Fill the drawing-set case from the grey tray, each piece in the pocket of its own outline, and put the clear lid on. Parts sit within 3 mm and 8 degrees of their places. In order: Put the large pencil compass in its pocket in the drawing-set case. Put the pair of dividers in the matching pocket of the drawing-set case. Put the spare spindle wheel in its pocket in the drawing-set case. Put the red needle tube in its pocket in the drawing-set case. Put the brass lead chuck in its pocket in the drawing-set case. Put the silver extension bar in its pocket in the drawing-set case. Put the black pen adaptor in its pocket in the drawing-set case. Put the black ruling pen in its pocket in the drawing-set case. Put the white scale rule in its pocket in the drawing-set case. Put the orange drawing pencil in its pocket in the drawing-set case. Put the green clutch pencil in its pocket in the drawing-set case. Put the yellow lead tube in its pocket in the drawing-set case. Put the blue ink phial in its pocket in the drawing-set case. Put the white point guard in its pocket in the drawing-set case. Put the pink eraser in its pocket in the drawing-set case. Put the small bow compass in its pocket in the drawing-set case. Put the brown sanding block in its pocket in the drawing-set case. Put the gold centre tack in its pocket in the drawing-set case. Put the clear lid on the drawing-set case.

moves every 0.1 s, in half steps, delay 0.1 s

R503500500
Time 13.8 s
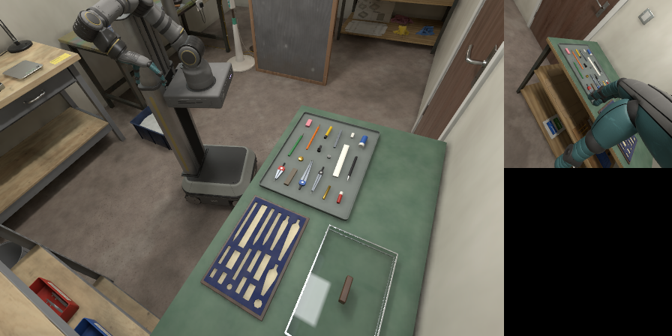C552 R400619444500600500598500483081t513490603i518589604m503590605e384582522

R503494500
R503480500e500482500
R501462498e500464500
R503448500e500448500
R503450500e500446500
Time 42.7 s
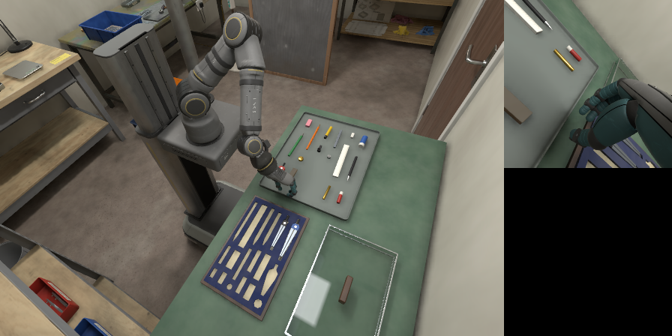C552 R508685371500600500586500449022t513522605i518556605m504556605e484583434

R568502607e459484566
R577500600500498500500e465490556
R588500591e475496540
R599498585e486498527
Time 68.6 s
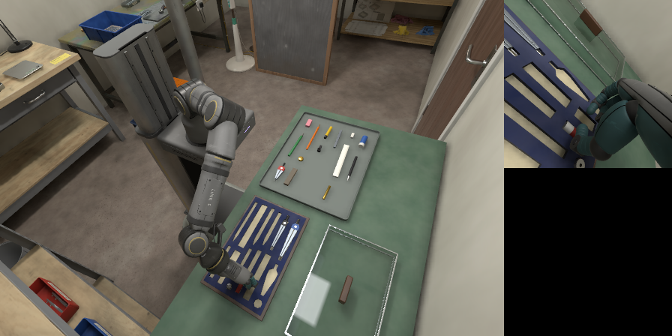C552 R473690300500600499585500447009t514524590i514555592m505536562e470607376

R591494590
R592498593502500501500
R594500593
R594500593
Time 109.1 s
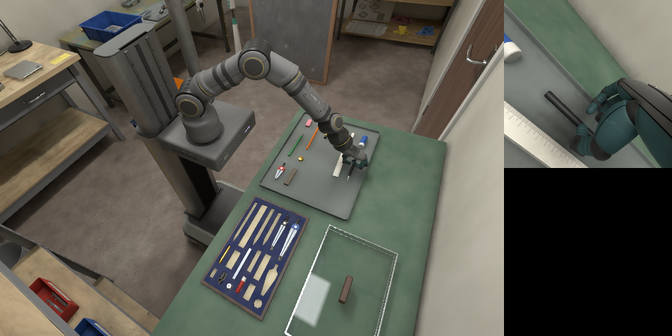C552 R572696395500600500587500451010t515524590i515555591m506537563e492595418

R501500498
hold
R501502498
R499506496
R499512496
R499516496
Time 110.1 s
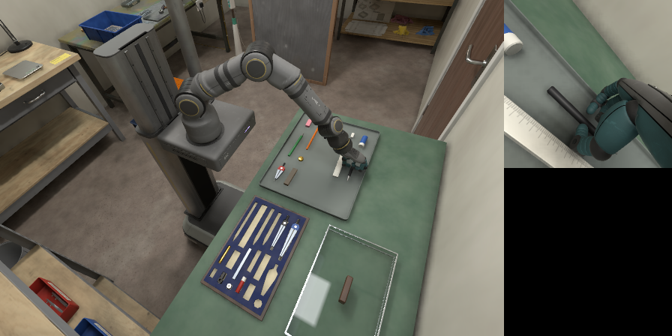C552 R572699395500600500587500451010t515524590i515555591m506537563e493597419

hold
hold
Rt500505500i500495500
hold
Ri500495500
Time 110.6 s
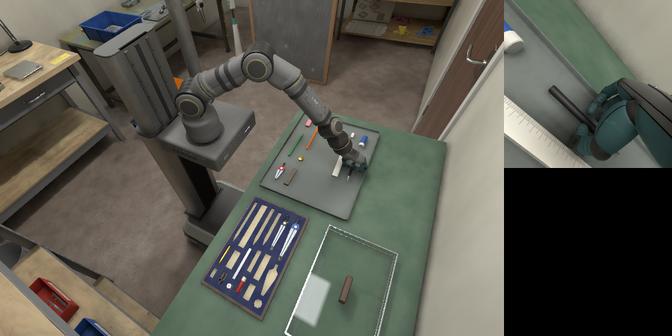C552 R572700395500600500587500451008t515525590i515554591m506537563e494598420

Ri501495500
Ri501495500
Rt500501500i501495500
Rt500499499i500499499
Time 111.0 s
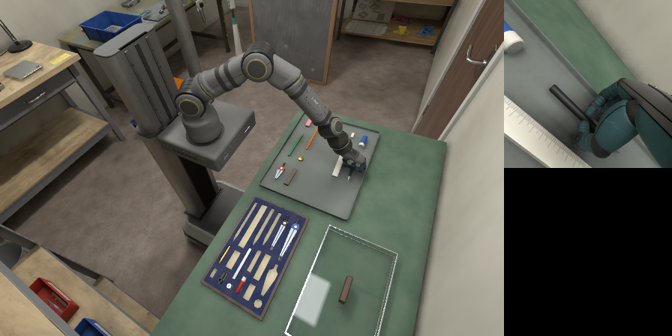C552 R572700395500600500587500451002t515528590i516548592m506537563e494598420

Rt500502498i500498498m500500497
hold
R499500497t501504499i501496499
Rm500500497
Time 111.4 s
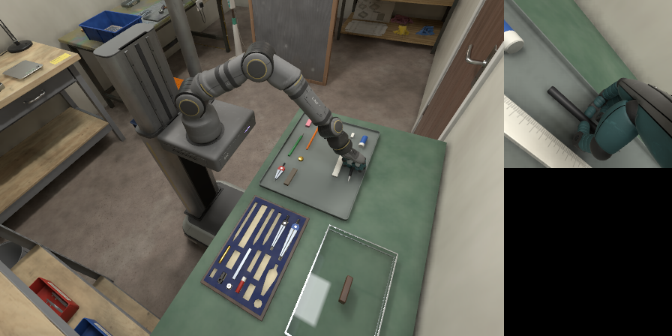C552 R572700395500600500587500451001t514528590i516547591m506537560e494598420

Rt501504499
Rm500500497
Rm500500497
hold
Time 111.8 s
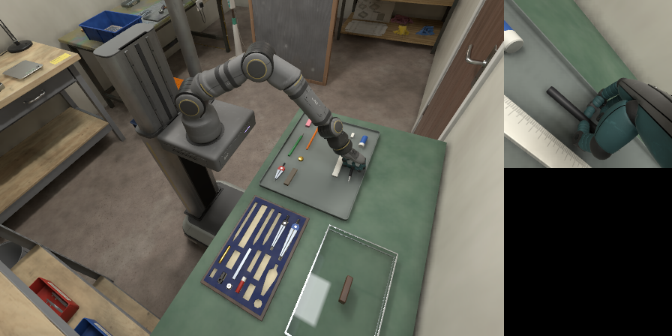C552 R572700395500600500587500451001t515528590i516546592m506537557e494598420

hold
R498500499
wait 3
R499494497498500499500
R497484497
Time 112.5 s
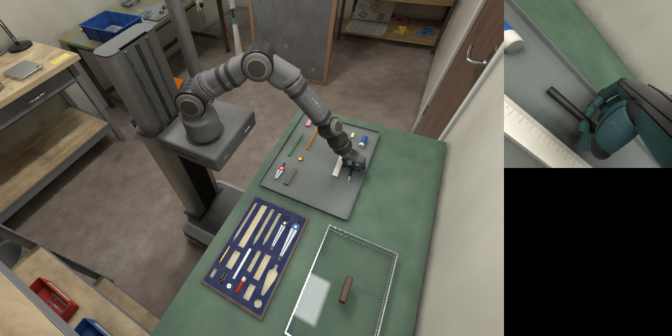C552 R572700395500600500587500451001t515528590i516546592m506537555e494598420

R487470493
R471460487
R441452475
R413454464499502502500
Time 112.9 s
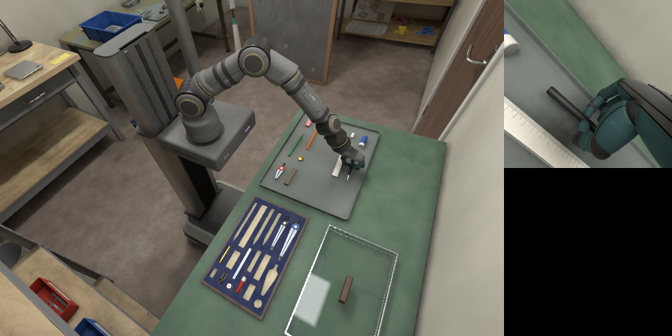C552 R569695393500600499587499451001t515528590i516546592m506537555e492594421

R389468454
R378482448501504503500
R376492443502504501500
R378496437500506500500e486486533
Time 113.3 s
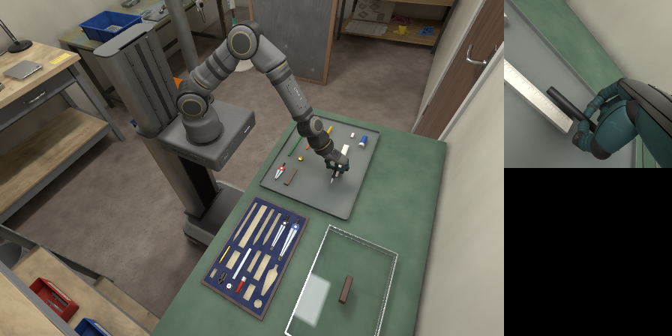C552 R554690387500600499587500451001t515528590i516546592m506537555e486585427

R382498432e491490514
R385500429499504502500e493494495
R389500424
R391500418500504500500
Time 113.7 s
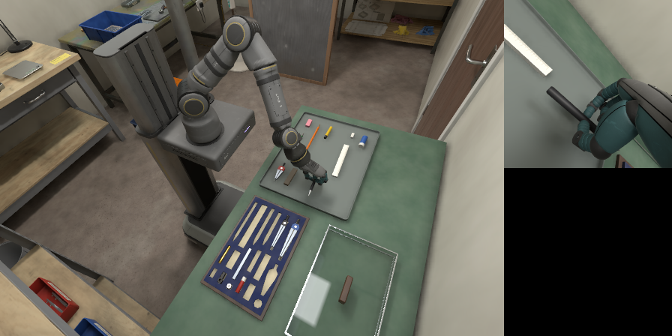C552 R531689375500600499586500448001t515528590i516546592m506537555e484583431

R395500413500504500500
R398500410500504500500e503506444
R402500405e505514438
R405502404501504503500e507520432
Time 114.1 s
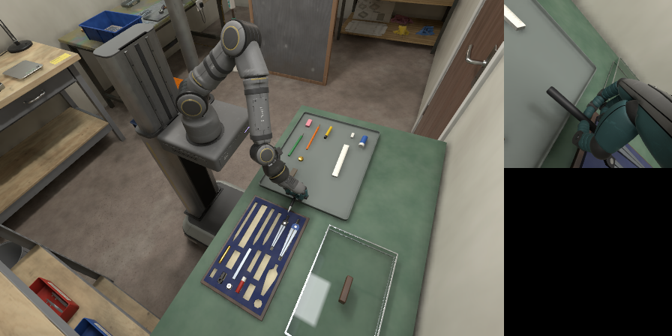C552 R513689360500600499585499447001t515528590i516546592m506537555e483583423

R410508402e507530426
R418518409500504500500
R436530428
R456534450
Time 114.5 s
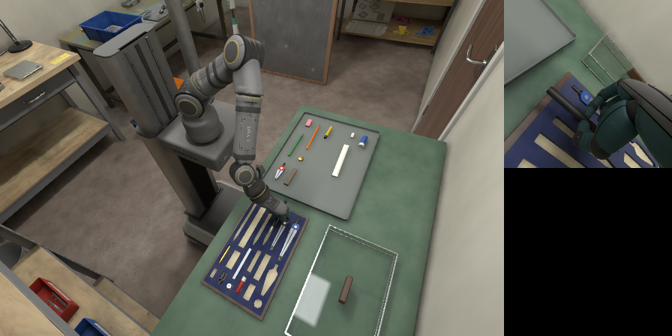C552 R498691344500600500584500445001t515528590i516546592m506537555e484587411

R478526473500502500500
hold
hold
hold
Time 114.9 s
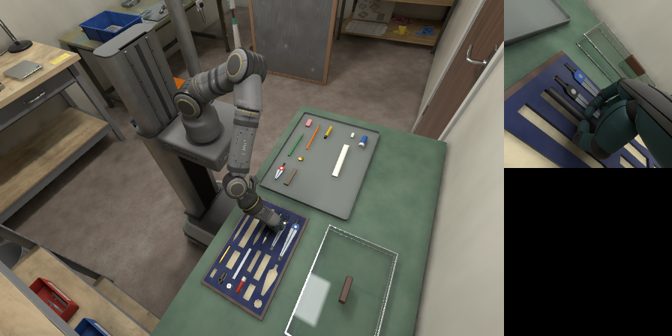C552 R494695339500600500583500444001t515528590i516546592m506537555e485592404

hold
hold
hold
R502498501
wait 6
R499502497501498498500
R499506497503496499500
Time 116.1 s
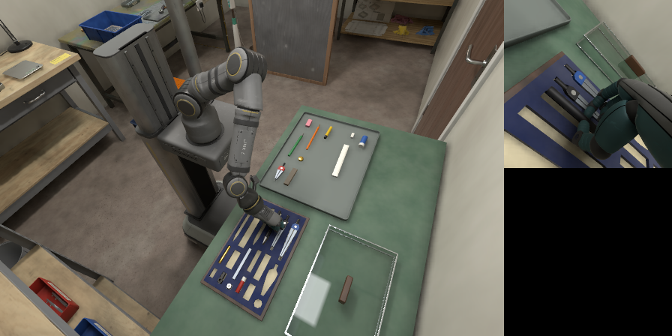C552 R494695340500600500583500444001t515528590i516546592m506537555e485592404

R499508497
R501508498
R500506500
R500504500t501503499m500500499
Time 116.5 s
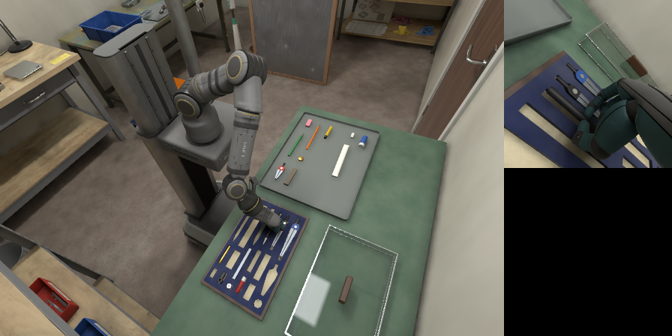C552 R494696339500600501584500446001t515528590i516546592m506537555e486593403

Rt500501500i500499500
Rt500499500i500501500m500500501
Rt500499500i500501500m500500501
Rt500498500i500502500
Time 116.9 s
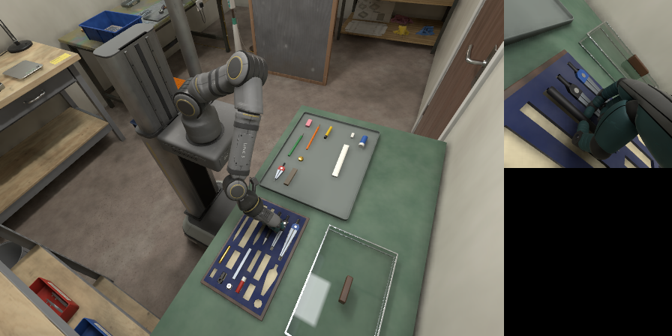C552 R494697339500600501584500446002t515528591i516547592m506537555e486594402

Rt500497500i500503500
Rt500496500i500505500
Rt500498500i499505500m500500503
Rt499500500i499504499m500500505
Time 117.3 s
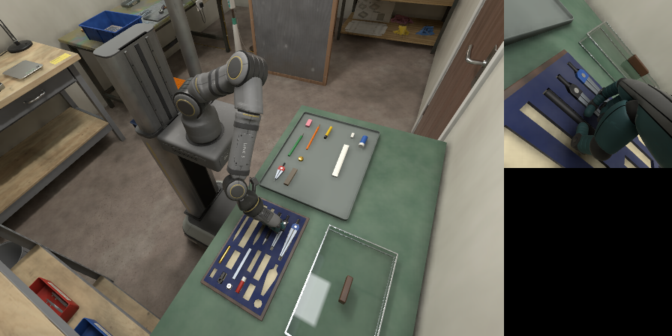C552 R494697339500600501584500446006t515525590i516550592m506537555e486594402

Rt500501500m500500505
Rm500500504
Ri499500500
hold
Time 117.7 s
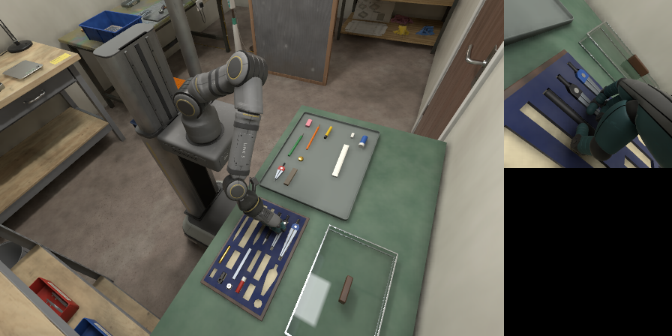C552 R494697339500600501584500446008t515525590i515554591m506537561e486594402

hold
R500490500
R502480501
R510466508
R520460520t500497500i500503500
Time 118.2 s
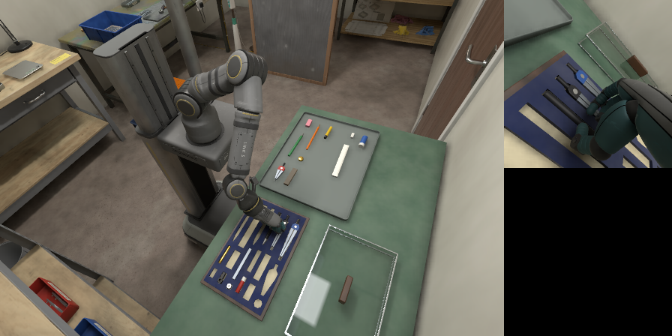C552 R494696339500600501584500446008t515525590i515554591m506537562e485593403

R545466542500498500500t499493501i499507500e496466552
R565476562
R584488579500496500500t499496500
R594494587i500501500
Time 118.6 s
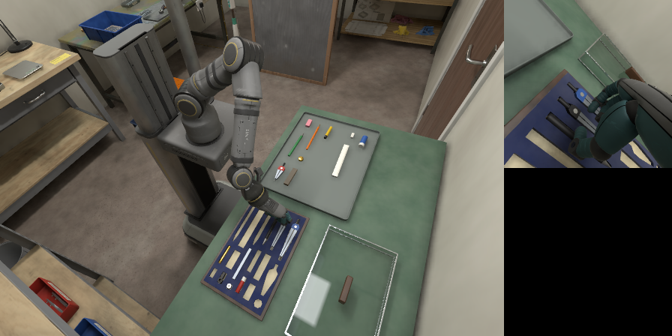C552 R500690345500600501584500446016t514519591i514560592m506537562e484587410

R597498592500496500500e501484568
R597500592e502490566
R597500592500496500500e501494562
R597500590500496500500e497496554
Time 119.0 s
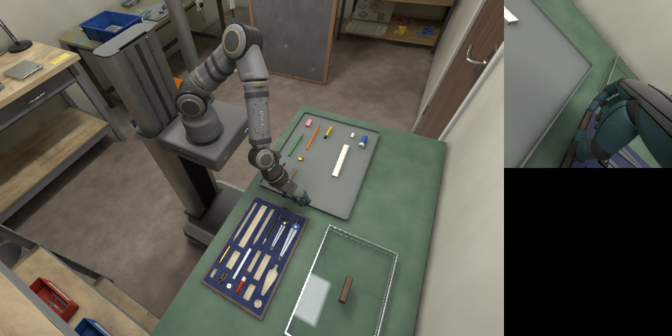C552 R516689360500600500585500448018t514518591i514561592m506537562e484583422

R597500590500496500500e498498548
R597500590500496500500e500500542
R595500591e502504537
R595500591500496500500e503506529
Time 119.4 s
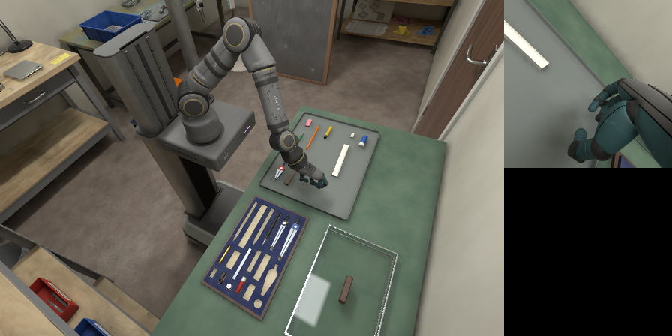C552 R533689376500600500586500449018t514518591i514561592m506537562e484583431

R595500591500496500500e504508518
R595500589e509510505
R594508587501496498500
R586520580
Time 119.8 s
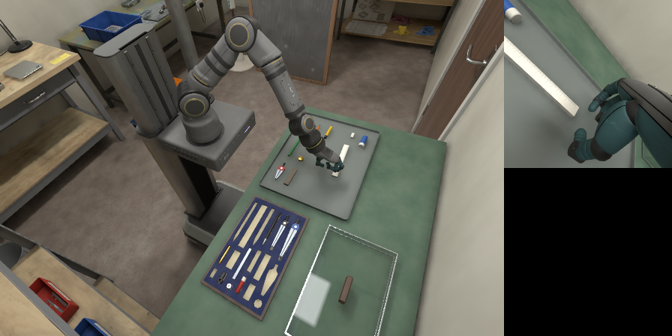C552 R549690392500600500587500451018t514518591i514561592m506537562e484584434

R568532560
R546536542500498500500
R524526521
hold
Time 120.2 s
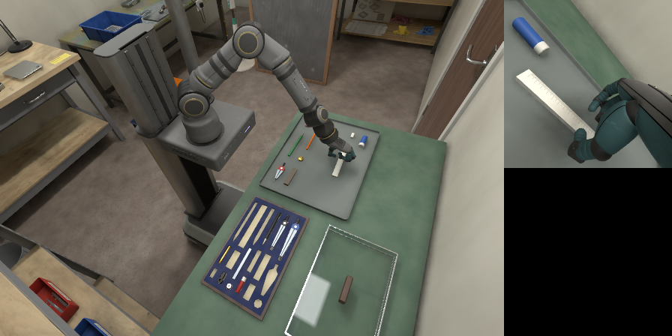C552 R562694403500600500588500452018t514518591i514561592m506537562e489589434

hold
hold
hold
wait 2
R499500497
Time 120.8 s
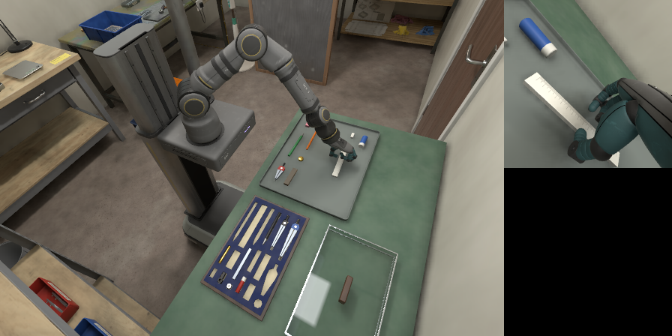C552 R563696405500600500588500453018t514518591i514561592m506537562e490591435

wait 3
R499504497
R499508496501498498500
R499514496
R499514496
R501514498
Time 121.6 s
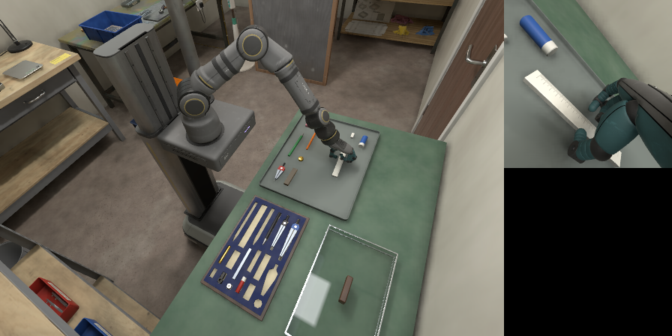C552 R563697404500600500589500454018t514518591i514561592m506537562e491593437

R501512498
hold
hold
hold
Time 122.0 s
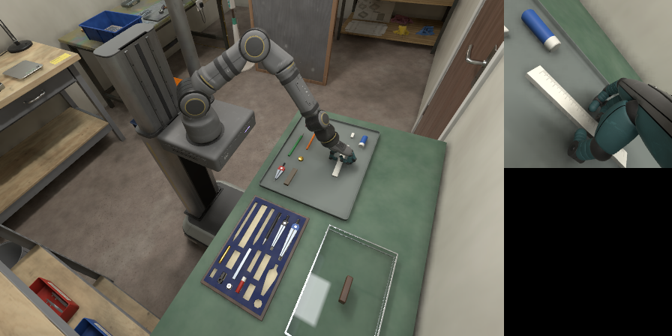C552 R563700404501600500589500454018t514518591i514561592m506537562e492595438

R498500499t500503500i500497500
Rt501505500i501495500
Ri501495500
Ri501495500
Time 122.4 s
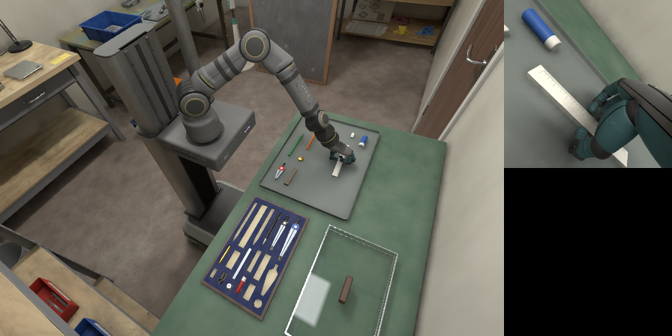C552 R563700404501600500589500454013t514521591i514557592m506537562e492595439

Rt500502500i500495500
Ri500495500
Rt500498500i500499500
Rt500500499i500499499m500500499
Rm500500497
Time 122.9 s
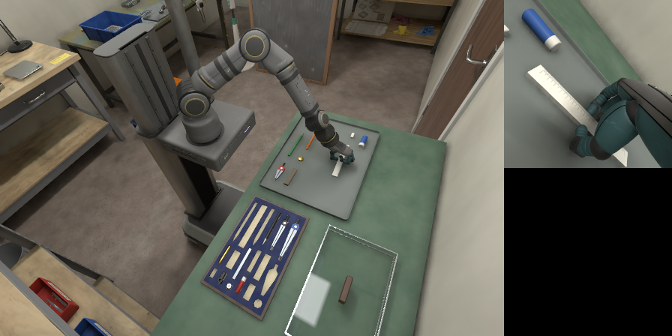C552 R563700404501600500589500454010t514522591i515553592m506537562e492595439

Rt500503499i500497499
Rm500500497
hold
hold
R499492497499500502500
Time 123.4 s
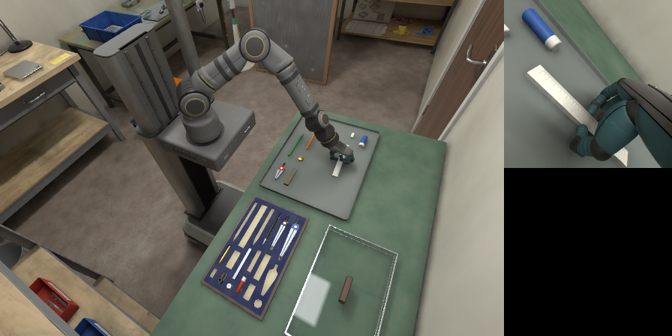C552 R563700404501600500589500454009t514523590i515552592m506537558e492595439

R499482497
R489470490
R475460480
R450454463500502500500
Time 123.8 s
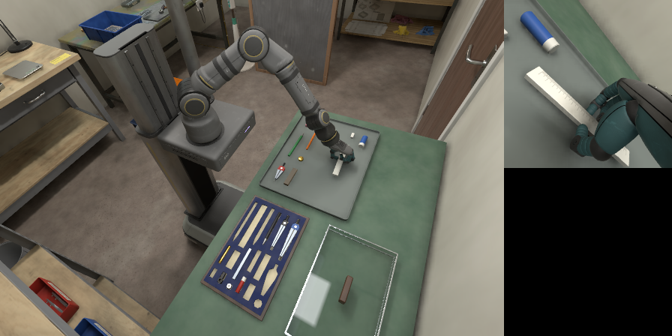C552 R563697404500600500589500454009t514523590i515552592m506537558e491593436

R426454446
R408466431e466462507
R397480425e476474508
R394494422501502503500e486486503
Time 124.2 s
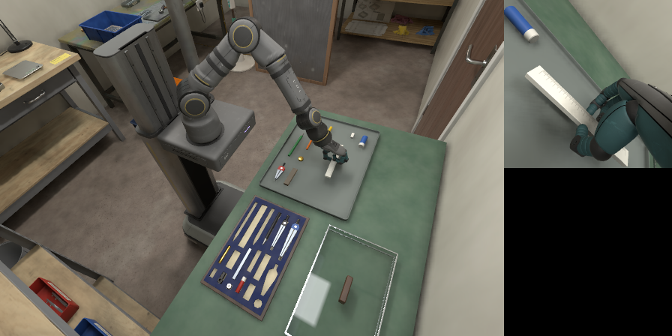C552 R552690396500600500588500453009t514523590i515552592m506537558e485585436

R392498421
R392500421
R392500421500502500500
R392500421500502500500e501498467
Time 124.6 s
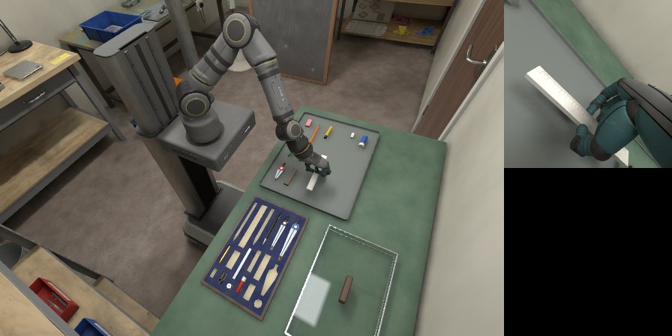C552 R537689385500600500588501452009t514523590i515552592m506537558e483583436

R394500422e505502462
R392500421e506504453
R392500421500502500500e507506445
R393500419e507510439
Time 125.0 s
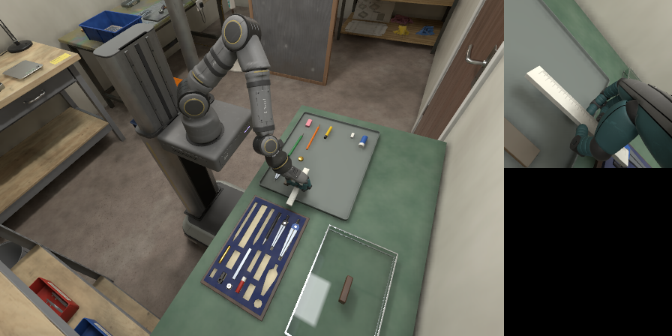C552 R516689370500600500587500452009t514523590i515552592m506537558e483583429

R395500420500502500500e507514434
R394500422499502502500e504518429
R394500422e502522424
R397508425e500530417
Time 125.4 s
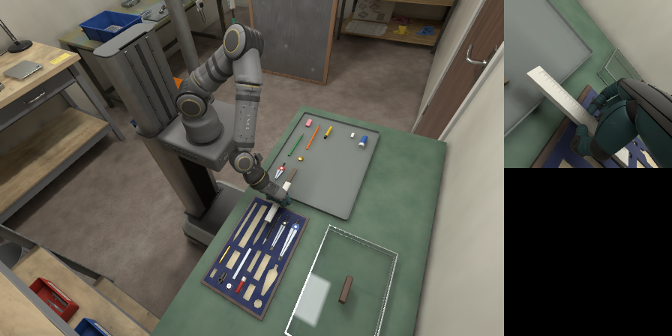C552 R498689356500600500587500451009t514523590i515552592m506537558e484585418

R404518429502502501500e499538415
R424528445e501542426
R448532462500502500500
R475526480
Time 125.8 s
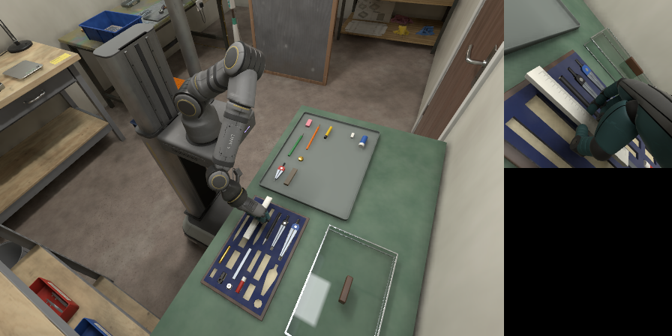C552 R481692344500600501586501450009t514523590i515552592m506537558e484591404

R490514492
hold
hold
hold
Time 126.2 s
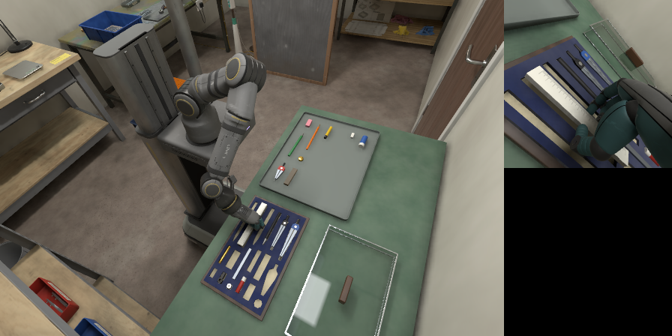C552 R478695342500600500586500449009t514523590i515552592m506537558e485594400

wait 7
R502502501503500499500
R502506501505500498500
R500508500
R500508500
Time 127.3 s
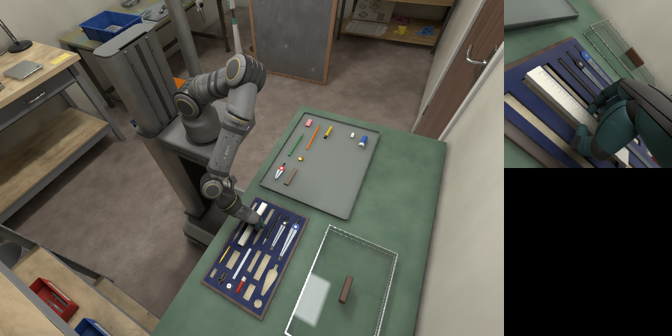C552 R478696342500600502586500449009t514523590i515552592m506537558e485594400

R500506500
R501506498
Rt500501500i500499500
Rt500499500i500501500
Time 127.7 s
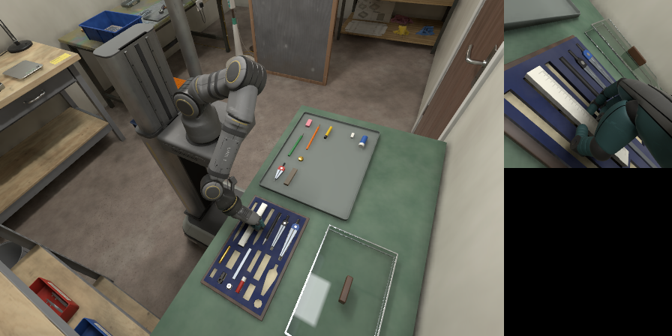C552 R478697342501600502586501449009t514523590i515552592m506537558e485595399

Rt500498500i500501500
R500498500t500497500i500502500
Rt500497500i500503500
Rt499497500i499505500m500500501
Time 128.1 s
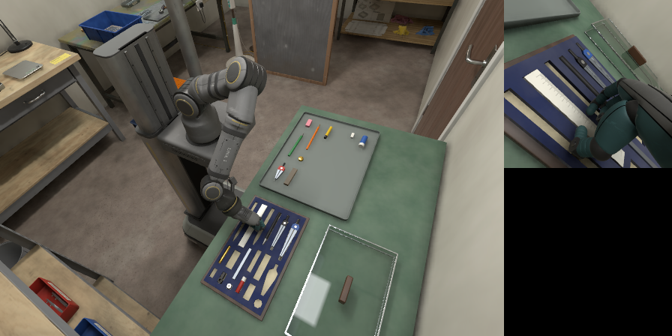C552 R478697342501600502586501449012t514521591i515554592m506537558e485596398

Rt499499500m500500503
hold
Rm499500503
hold
Rt501500500
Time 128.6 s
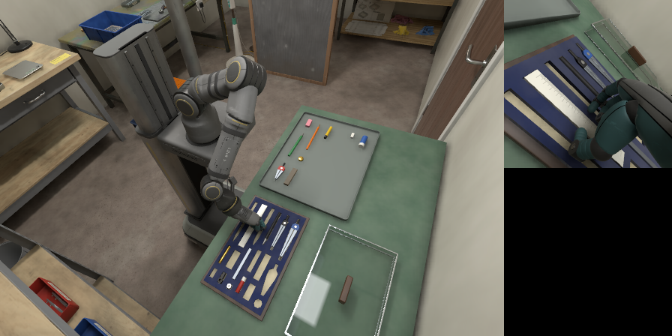C552 R478697342501600502586501449016t513519591i514559592m505537561e485595398

Rm500500501
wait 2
R500490500498500499500
R501480503496500501500
R509466510
R520462522t500503500i500496500
